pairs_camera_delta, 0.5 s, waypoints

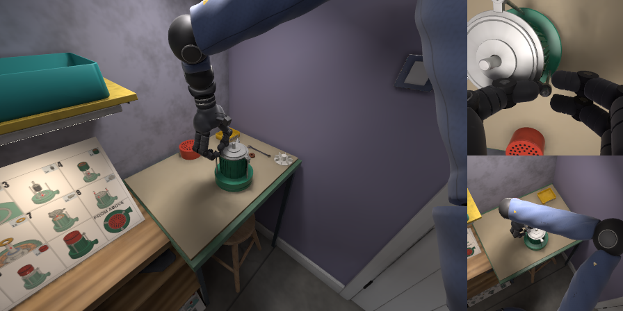R -58 -11 642, 12 78 62, -66 53 -54, 12, tips 0 -18 159, 15 16 160, -15 17 160. Base. Head -8 36. Camera 535, 0 -80 -59

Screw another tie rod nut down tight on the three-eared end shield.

position x=+1 y=-4 z=+6 rotation rx=-6.6 ry=-41.8 rz=-33.1 grip=+1 index index_x=+0 index_y=+0 index_z=+0 middle middle_x=+0 middle_y=+0 middle_z=+0 | base forward=+0 left=+0 turn_left=+0.0 | head pan=+0.1 tilt=+0.0
